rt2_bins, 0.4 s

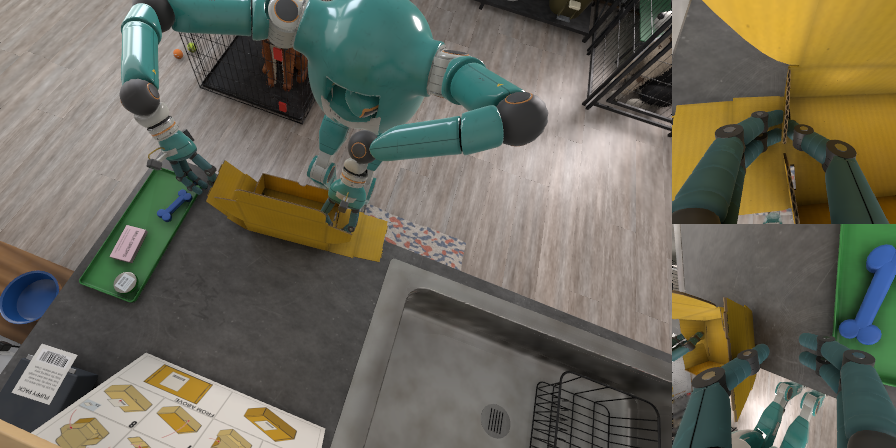R 571 -226 64, 23 55 -80, 11 -83 -54, 32, tips 0 -25 146, 12 24 147, -12 24 146. L 541 109 26, 57 0 -82, 3 -100 3, 0, tips 0 7 144, 12 -6 146, -12 -7 146. Base. Camera 862 175 829, -39 -8 -92, -37 92 8

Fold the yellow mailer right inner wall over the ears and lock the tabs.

0 122 165 149 148 131 128 188 128 128 128 128 128 128 128 128 128 128 128 128 128 128 128 255 128 128 128 128 128 128 128 128 128 128 128 128
